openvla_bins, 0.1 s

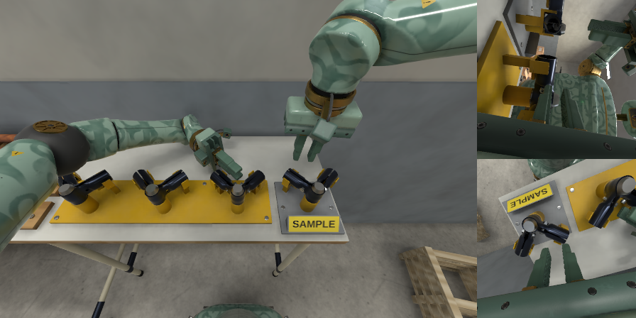R 139 -10 385, 1 65 76, -99 -9 9, 20. L -5 30 437, 68 55 -48, -7 -60 -80, 16. Base. Head 0 50. Camera 450, 0 -64 -77

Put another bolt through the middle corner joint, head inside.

128 128 128 128 128 128 45 128 126 118 139 120 134 36 128 128 128 128 128
